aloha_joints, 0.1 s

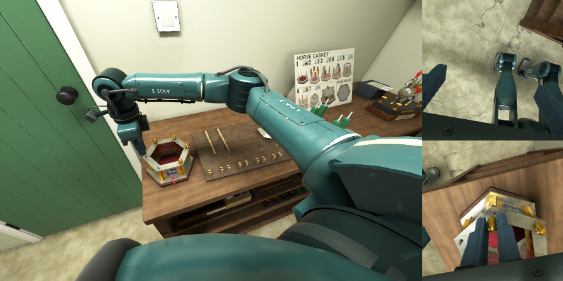R joints 89 12 -86 77 -92 93 -15, 502 -14 125, -1 0 -100, 98 -18 -1, 12. L joints -7 130 21 133 127 -71 47, 304 263 233, 1 0 -100, 0 -100 0, 110. Torso joints 368. Base. Head -29 43. Camera 101 -40 480, 63 -36 -69, -49 -87 0
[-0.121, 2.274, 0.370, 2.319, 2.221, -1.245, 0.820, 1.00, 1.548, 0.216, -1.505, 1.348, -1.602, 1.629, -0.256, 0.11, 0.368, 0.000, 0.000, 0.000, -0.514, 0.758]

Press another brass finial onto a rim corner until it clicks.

[-0.121, 2.274, 0.370, 2.319, 2.220, -1.245, 0.819, 1.00, 1.541, 0.225, -1.509, 1.364, -1.615, 1.615, -0.258, 0.00, 0.368, 0.000, 0.000, 0.000, -0.513, 0.758]
